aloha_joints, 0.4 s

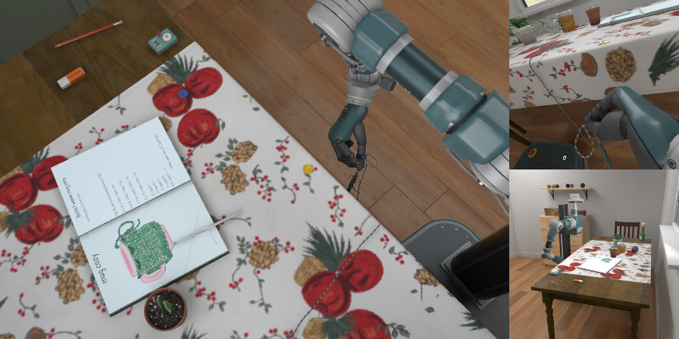R joints -46 105 -69 103 63 81 48, 107 -380 650, 12 76 -64, 99 -14 1, 0, tips 16 42 125, 23 49 125, 7 47 125, -11 43 56, -22 42 51. Torso joints 512. Camera 521 -145 1669, -19 -33 -92, -81 58 -4
[-0.797, 1.825, -1.202, 1.806, 1.106, 1.405, 0.835, 0.00, 0.016, 0.042, 0.125, 0.023, 0.049, 0.125, 0.007, 0.047, 0.125, -0.011, 0.043, 0.056, -0.022, 0.042, 0.051, 0.512]

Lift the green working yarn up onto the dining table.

[-0.799, 1.815, -1.192, 1.797, 1.104, 1.398, 0.837, 0.00, 0.017, 0.057, 0.119, 0.021, 0.042, 0.122, 0.006, 0.041, 0.121, -0.011, 0.044, 0.055, -0.022, 0.041, 0.051, 0.555]
